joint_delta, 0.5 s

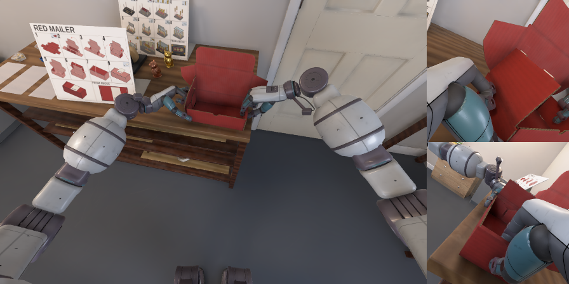R joints 60 39 -30 98 95 -68 -56, 695 -123 823, 6 37 -93, 13 92 37, 0, tips 22 47 152, 24 73 155, 9 56 79. L joints 49 37 -24 96 97 -46 11, 729 108 824, -15 -89 -43, -97 21 -9, 75, tips 21 1 153, 30 -50 81, 8 -138 153. Torso joints 407. Base. Camera 215 2 1344, 54 2 -84, 3 -100 0

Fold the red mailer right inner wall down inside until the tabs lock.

R489491496479498504475500t500507498i501492497m500499500 L500498499500493508506485t501480501i500500500m500515502 B500500500
